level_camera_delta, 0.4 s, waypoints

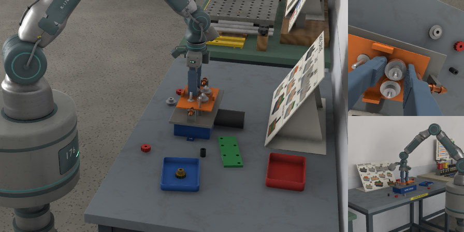R 88 830 1810, 2 100 8, 21 -8 98, 37. Base. Camera 941, 1 46 89, 100 -2 0

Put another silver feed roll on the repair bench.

R500468500500500500491 B500500500
